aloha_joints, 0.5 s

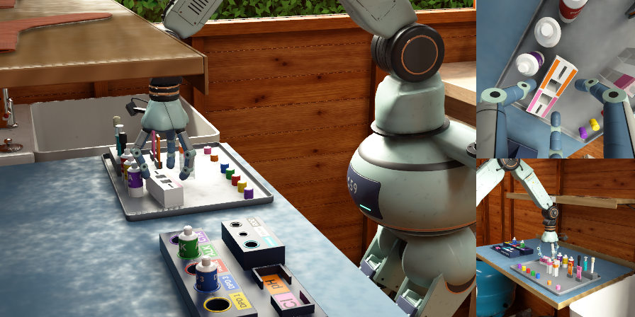R joints 5 31 103 1 39 166, 489 -43 61, 1 0 -100, -99 -15 -1, 69, tips 0 -43 147, 37 21 146, -37 21 146. Torso joints 286. Base. Camera 718 1226 512, -27 -91 -32, -96 29 -1
[0.084, 0.537, 1.790, 0.011, 0.676, 2.900, 0.49, 0.000, -0.043, 0.147, 0.037, 0.021, 0.146, -0.037, 0.021, 0.146, 0.286, 0.000, 0.000, 0.000]

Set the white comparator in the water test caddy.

[0.083, 0.577, 1.794, 0.010, 0.631, 2.901, 0.49, 0.000, -0.044, 0.146, 0.037, 0.021, 0.146, -0.037, 0.022, 0.146, 0.286, 0.000, 0.000, 0.000]
